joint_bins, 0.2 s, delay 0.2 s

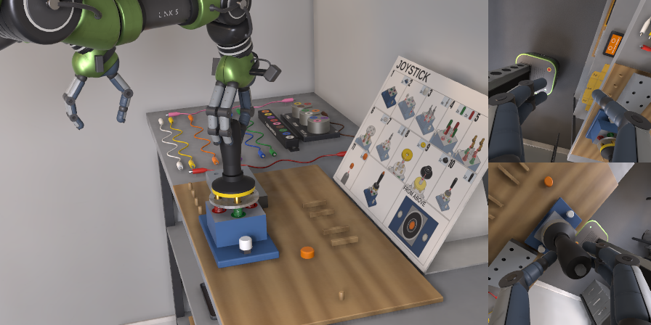R joints -34 44 45 6 -66 165, 603 135 211, -20 -22 -96, -64 -71 29, 38, tips 0 -28 145, 12 27 147, -12 27 147. L joints 29 -14 121 12 -73 161, 384 370 201, -7 -1 -100, 98 17 -7, 68, tips 0 43 145, 12 -42 146, -12 -42 147. Torso joints 836. Base. Camera 388 -939 601, 20 91 -37, 97 -24 -6

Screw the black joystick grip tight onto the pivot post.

128 126 131 151 104 45 86 128 128 128 128 128 128 128 129 128 128 128 128 128 128 128 138 128 128 128 128 128 128 128 128 128 128 128 128 128
